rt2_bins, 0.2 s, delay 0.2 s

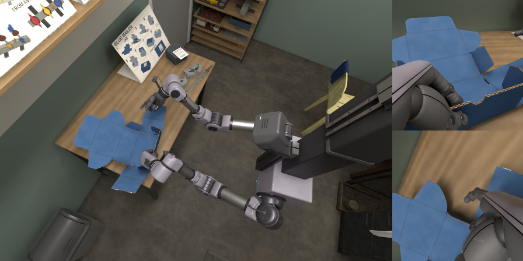R 754 -107 1009, 35 91 -22, 39 -36 -85, 96, tips 15 -38 107, 29 132 105, 5 40 64, -11 38 59, -27 36 54. L 642 60 901, -4 -57 -82, -100 0 5, 0, tips 15 -40 124, 21 -52 125, 5 -52 124, -11 -51 121, -29 -50 109. Base. Camera 429 355 1940, 3 -43 -90, -96 -27 10

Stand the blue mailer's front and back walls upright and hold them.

0 128 128 128 128 128 128 0 128 128 128 128 128 128 128 128 128 128 128 128 128 128 128 128 128 128 128 128 128 255 128 128 128 128 128 128 128 128 128 128 127 129 128 127 128 128 128 128
